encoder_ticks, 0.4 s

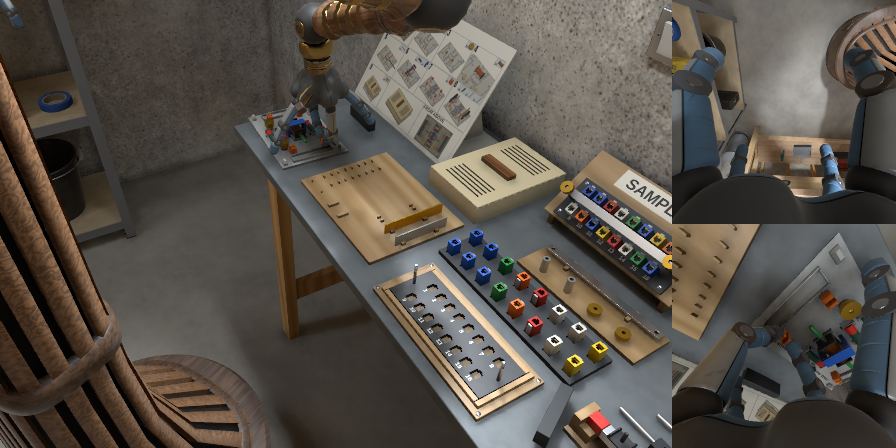R joints 30 72 -115 92 65 -67 12, 646 -82 35, 6 -1 -100, 50 86 2, 12, tips 0 -15 179, 127 0 172, 0 16 179, -127 0 172. L joints 3 75 94 125 -75 -96 -15, 293 654 277, 0 0 -100, 39 -92 0, 195, tips 0 110 179, 110 0 179, 0 -110 179, -110 0 179. Torso joints 531. Base. Camera -300 -780 788, 61 43 -66, 57 -82 0
2390,2866,740,3097,2789,1290,2189,12,0,-15,179,127,0,172,0,16,179,-127,0,172,2079,2898,3113,3474,1192,957,1876,195,0,110,179,110,0,179,0,-110,179,-110,0,179,531,0,0,2048

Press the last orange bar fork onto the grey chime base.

2392,2870,744,3103,2792,1285,2190,0,0,-11,177,127,0,171,0,9,176,-127,0,172,2080,2899,3113,3475,1191,957,1875,195,0,110,179,110,0,179,0,-110,179,-110,0,179,531,0,0,2048
